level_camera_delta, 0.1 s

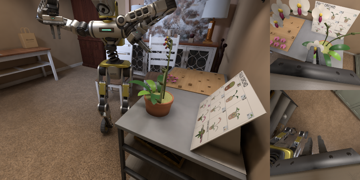R -520 79 905, -2 99 -14, -94 -7 -35, 19. L 71 132 773, 71 67 -20, -37 12 -92, 10. Base. Camera 1244, 0 46 89, 100 0 0

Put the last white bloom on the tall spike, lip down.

R500500500 L512483464489494492490 B500500500
